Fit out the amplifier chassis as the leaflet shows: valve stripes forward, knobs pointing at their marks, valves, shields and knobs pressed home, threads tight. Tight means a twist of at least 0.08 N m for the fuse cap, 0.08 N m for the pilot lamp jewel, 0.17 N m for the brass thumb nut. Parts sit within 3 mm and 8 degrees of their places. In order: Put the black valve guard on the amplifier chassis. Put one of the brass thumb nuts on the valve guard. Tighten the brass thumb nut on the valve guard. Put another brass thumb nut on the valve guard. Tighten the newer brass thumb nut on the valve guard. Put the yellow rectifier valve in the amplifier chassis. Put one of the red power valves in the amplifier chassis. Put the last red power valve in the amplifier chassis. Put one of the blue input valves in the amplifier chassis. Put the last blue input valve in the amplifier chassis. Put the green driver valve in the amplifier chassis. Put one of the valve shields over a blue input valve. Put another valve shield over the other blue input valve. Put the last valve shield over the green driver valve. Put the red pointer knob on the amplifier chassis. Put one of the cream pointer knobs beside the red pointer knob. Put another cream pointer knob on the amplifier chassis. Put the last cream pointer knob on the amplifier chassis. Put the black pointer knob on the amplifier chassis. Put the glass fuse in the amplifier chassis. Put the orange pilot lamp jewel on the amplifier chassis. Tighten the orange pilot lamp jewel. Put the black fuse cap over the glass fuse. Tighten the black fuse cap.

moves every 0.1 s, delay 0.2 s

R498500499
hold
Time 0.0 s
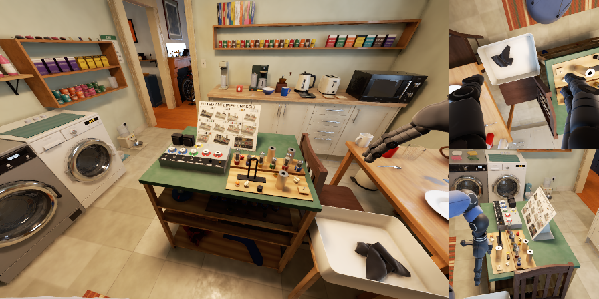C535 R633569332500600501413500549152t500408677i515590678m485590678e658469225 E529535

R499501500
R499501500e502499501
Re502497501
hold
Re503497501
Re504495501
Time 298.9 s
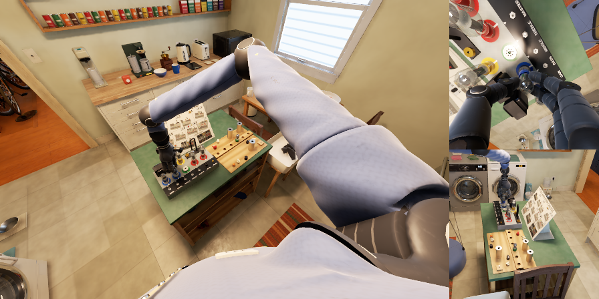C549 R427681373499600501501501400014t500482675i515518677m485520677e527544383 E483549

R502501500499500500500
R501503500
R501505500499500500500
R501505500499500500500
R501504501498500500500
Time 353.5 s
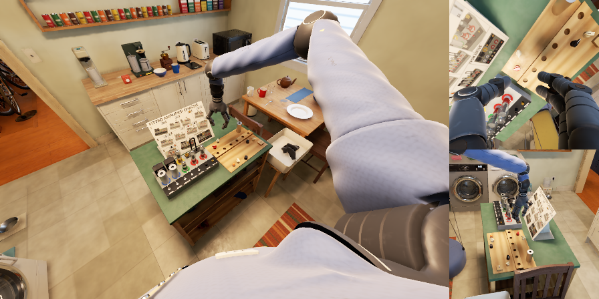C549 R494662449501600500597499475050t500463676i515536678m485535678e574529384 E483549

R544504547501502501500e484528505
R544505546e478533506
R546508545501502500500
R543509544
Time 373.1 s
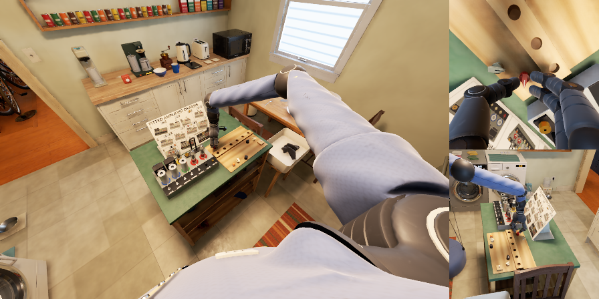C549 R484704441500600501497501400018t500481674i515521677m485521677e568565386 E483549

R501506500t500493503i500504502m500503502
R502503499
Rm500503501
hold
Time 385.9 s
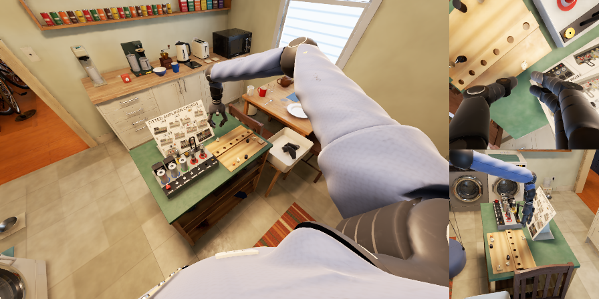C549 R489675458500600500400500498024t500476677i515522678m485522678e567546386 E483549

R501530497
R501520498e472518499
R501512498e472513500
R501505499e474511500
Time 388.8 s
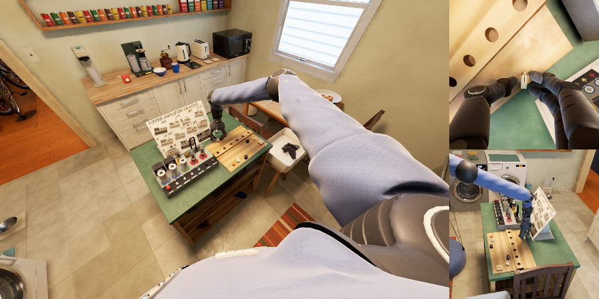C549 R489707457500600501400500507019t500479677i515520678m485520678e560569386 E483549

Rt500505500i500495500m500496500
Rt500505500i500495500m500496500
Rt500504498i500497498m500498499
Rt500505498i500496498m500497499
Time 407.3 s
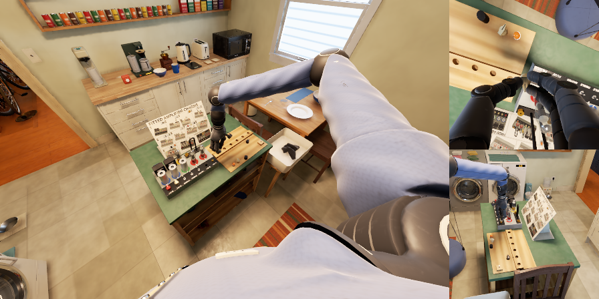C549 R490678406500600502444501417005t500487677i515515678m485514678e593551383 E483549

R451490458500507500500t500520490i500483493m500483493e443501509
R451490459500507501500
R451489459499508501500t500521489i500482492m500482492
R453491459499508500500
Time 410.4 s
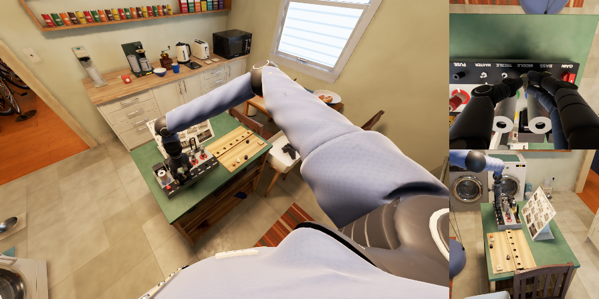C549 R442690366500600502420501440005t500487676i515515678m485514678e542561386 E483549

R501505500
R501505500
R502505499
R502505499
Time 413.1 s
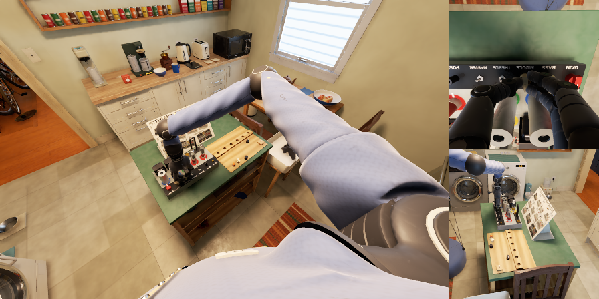C549 R442695366500600502420501441005t500487676i515514678m485514678e541565385 E483549

Rt500499500i500501500m500501500
Rt500498500i500502500m500502500
Rt500497500i500503500m500503500
Rt500496500i500504500m500504500
Rt500492500i500506500m500506500
Ri500504500m500504500
hold
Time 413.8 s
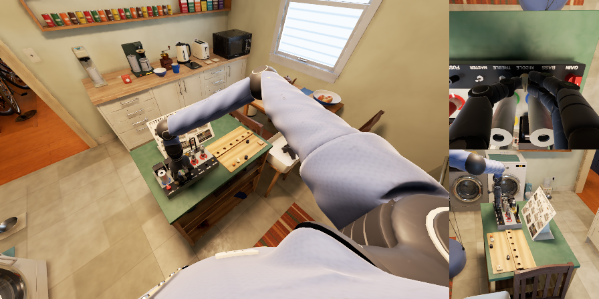C549 R442695366500600502420501441013t500483676i515518678m485518678e541565385 E483549

Rm500501500
R502499499
R502494499
R503486500500499500500
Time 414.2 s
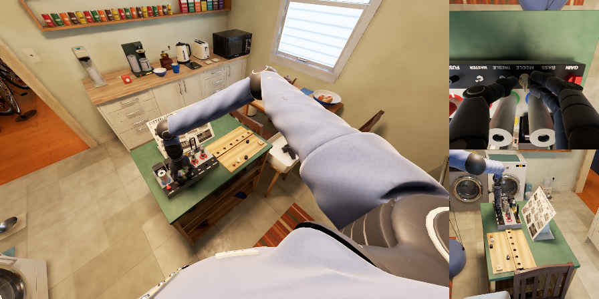C549 R442695366500600502420501440023t500476676i515522678m485522678e541565385 E483549

R508475503500494500500e497481501
R516468506500486500500t500500501
R528475513500475500500
R538490517500465499500
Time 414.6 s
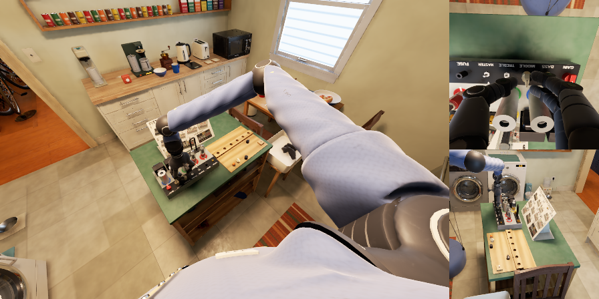C549 R444687367499600502423501436023t500476676i515522678m485522678e543561386 E483549

R543502521500461499500
R543507521500460499500e525488501
R544509521499460499500e524488500
R543509520500459499500e521489499
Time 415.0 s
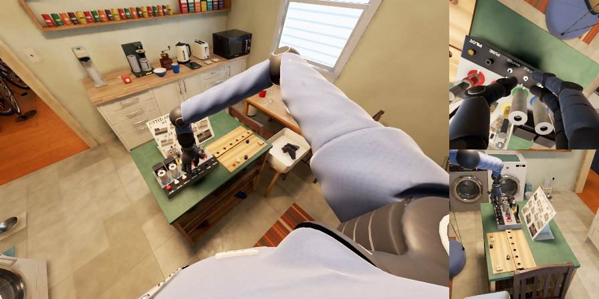C549 R459683375499600502463502407023t500476677i515522678m485522678e556551387 E483549

R543509519500459500500e522491499
R543508520500460500500e521492498
R543508521500460500500e520492498
R544511519500460500500e518494497
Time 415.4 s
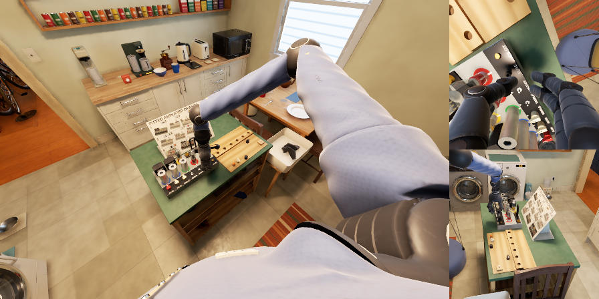C549 R476688383499600501522501402023t500476677i515522678m485522678e570546386 E483549

R543507521500460500500e515490497
R544509520500459500500e515493496
R543507521500459500500e512492497
R543509520500460500500e511493497
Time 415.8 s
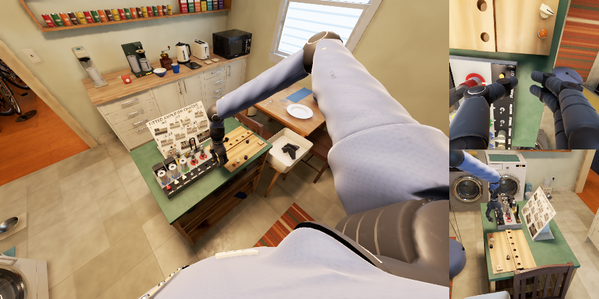C549 R494691392500600501572501431023t500476677i515522678m485522678e583541385 E483549

R542508521500461500500e507492498
R542510519500461500500e506498498
R537507518501465500500e514506497
R532507515501470500500e518519497
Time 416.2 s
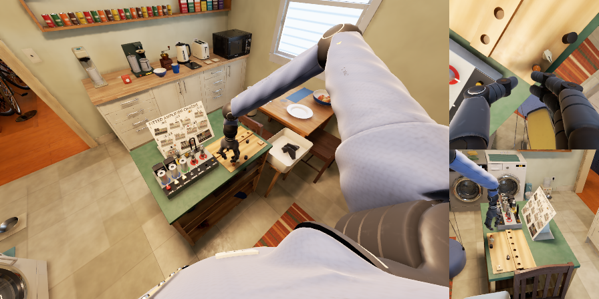C549 R511694401500600500598500482023t500476677i515522678m485522678e592536382 E483549

R527506511500476500500e517522497
R521504508500481500500e512521498
R514504506500487500500e504519500
R508502504500492500500e498512502
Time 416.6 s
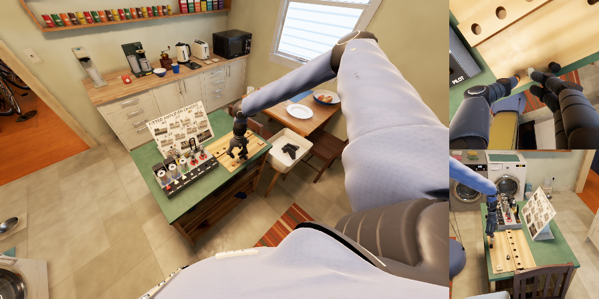C549 R523696407500600500597500523023t500476677i515522678m485522678e604539379 E483549

R505502501e491508504
Re490505504
hold
hold
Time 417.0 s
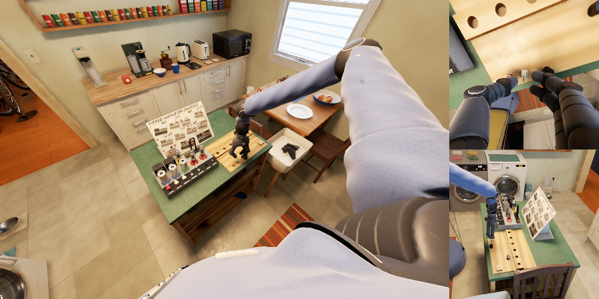C549 R526697409500600500595500533023t500476677i515522678m485522678e609543377 E483549

hold
hold
hold
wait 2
R501505499e489511505
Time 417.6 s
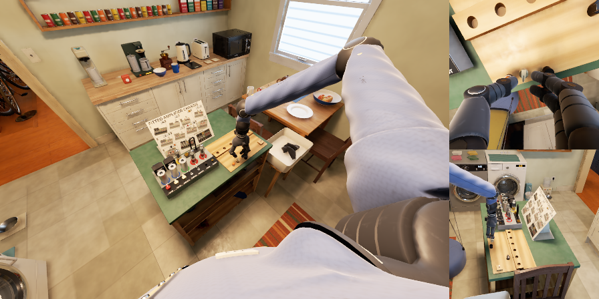C549 R526696409500600500595500532023t500476677i515522678m485522678e609542377 E483549

R501510499501499500500e490516505
R501516499
R500520499e492533504
R500520499e495538502
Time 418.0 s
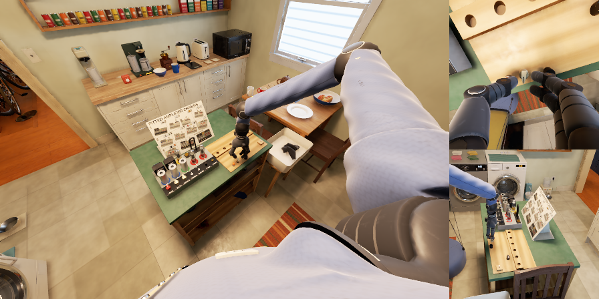C549 R526699409500600501594500533023t500476677i515522678m485522678e610546377 E483549

R502518499500500500500e491527503
R502511500e486515505
R501508498
R501503499
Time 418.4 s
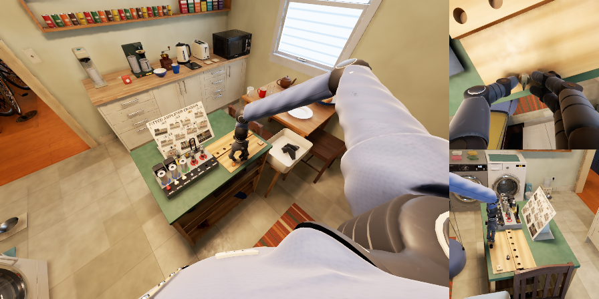C549 R525708409500600501594499533023t500476677i515522678m485522678e611557377 E483549

hold
hold
hold
Rt500506500i500495500m500495500
hold
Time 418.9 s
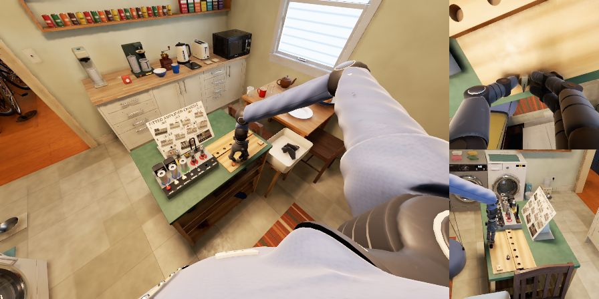C549 R526709409500600501594499533023t500476677i515522678m485522678e611559377 E483549

Rt500506500i500495500m500495500
Rt500506500i500494500m500495500
Rt500506500i500495500m500495500
Rt500501500i500499500m500495500
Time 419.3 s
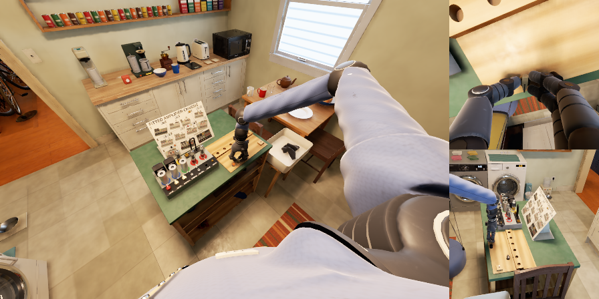C549 R526709409500600501594499533012t500483677i515517678m485517678e611559377 E483549

Rt500506497i500496498m500497498
Ri500495498m500497498
R501498499t500508497i500494498m500496498
R501492499t500508497i500494498
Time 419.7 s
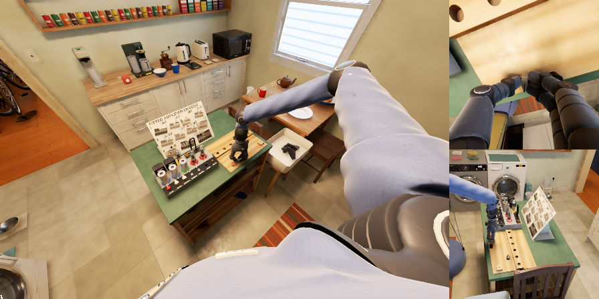C549 R526708409500600501594500533008t500485677i515515678m485515678e611558377 E483549

R501481499500501500500i500493498m500494498
R499468498500503500500t500509497
R491460495500511500500i500492497m500493498
R479460489500523500500t500510496i500491497
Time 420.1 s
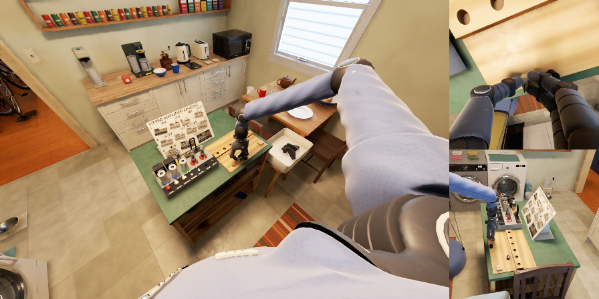C549 R526703409500600501595499532007t500486677i515515678m485515678e612556376 E483549

R470469485500532500500t500511495m500492497
R465482484499537500500
R464491483499539500500t500512495i500490496m500491497e462506515
R465495483499539500500e460508515
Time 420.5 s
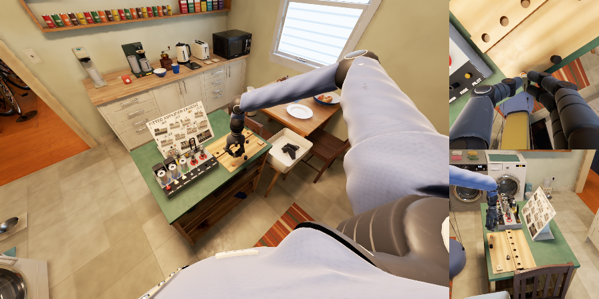C549 R516688405500600502600500498006t500486677i515515678m485515678e612551377 E483549

R464495482500538500500t500514494i500488495m500490496e461511513
R465496481500539500500e461513512
R466496482500539500500t500515493i500487495m500489495
R466496483500538500500
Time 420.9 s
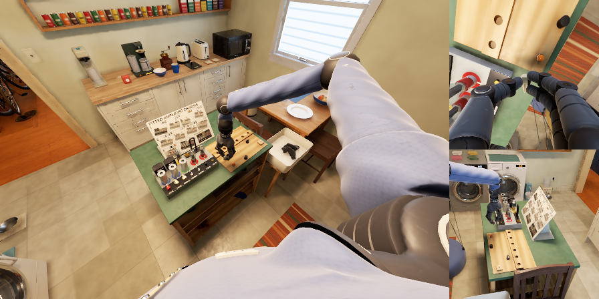C549 R500685397500600501583500444006t500486677i515514678m485514678e602553380 E483549

R465497482500538500500t500516493i500486495m500488495
R465496482500539500500t500517492i500486494m500487495
R465496482500539500500e456510508
R466496483500538500500t500518492i500485494m500486495e452497508
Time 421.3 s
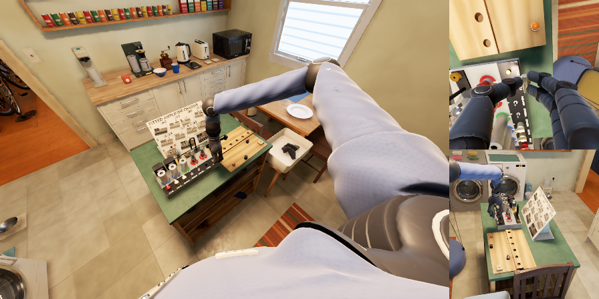C549 R485683390500600501540501409006t500486676i515514678m485514678e590558383 E483549

R465495483500539501500t500519491i500484493m500485494e451494507
R464495482500539501500e453494505
R466497482500538500500t500520490i500483493m500484493e451493504
R467498483500537500500e452499503
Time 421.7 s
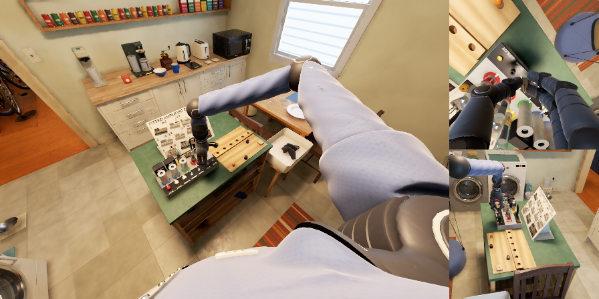C549 R470681383500600501485501401005t500486676i515514678m485514678e576558386 E483549

R470502484500534500500t500522490i500482493m500483493e460512500
R474503487499530501500e463512500
R480511489499524501500t500523489i500481492m500482492e465505499
R489520492500515500500e469505499
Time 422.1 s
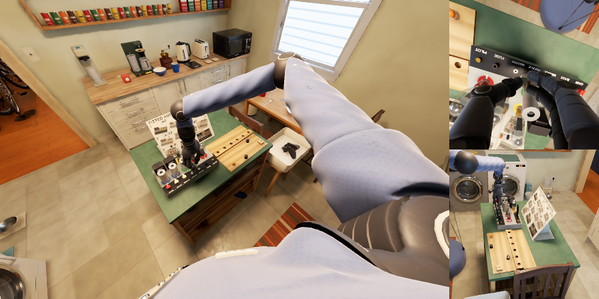C549 R457679376500600501438501421005t500487676i515514678m485514678e561556387 E483549

R494517497501507501500e479505499
R500516498e487512499
R501506500500501501500
hold
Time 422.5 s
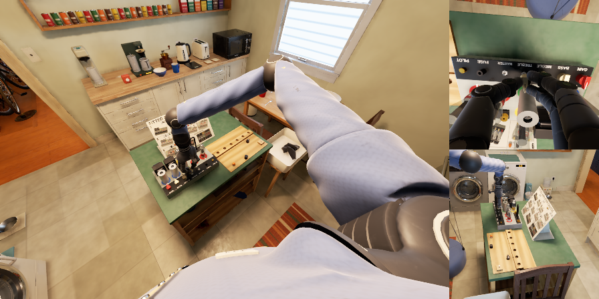C549 R452686374500600501424500435005t500487676i515514678m485514678e553557387 E483549

hold
hold
hold
hold
R502501499
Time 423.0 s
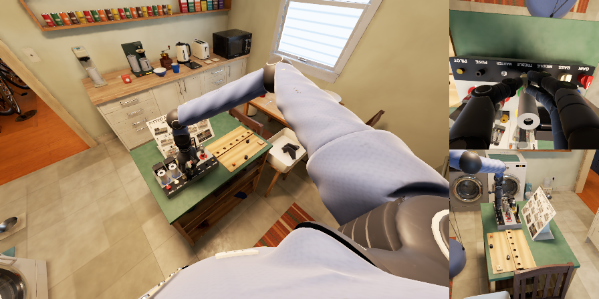C549 R451688374499600500424500435005t500487676i515514678m485514678e553559387 E483549

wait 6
R501501499500501500500i500480491m500481492
R502503499500503499500
R502505499501504499500
R502506499501504500500
